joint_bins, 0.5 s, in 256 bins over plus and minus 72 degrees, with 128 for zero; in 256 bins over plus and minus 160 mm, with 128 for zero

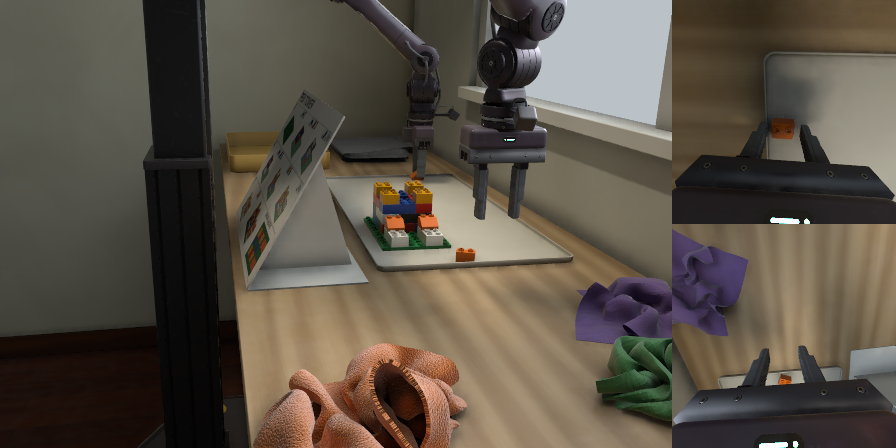R joints 59 73 -94 106 -59 -18 31, 355 -347 136, 0 0 -100, -100 3 0, 40. L joints 57 48 -99 57 -49 -1 96, 468 411 28, 0 0 -100, -8 -100 0, 45. Torso joints 868. Base. Camera -33 -1217 394, 16 94 -29, 99 -17 1

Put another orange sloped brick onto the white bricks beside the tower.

128 128 128 128 128 128 128 94 128 127 128 127 128 128 128 13 128 128 128 128
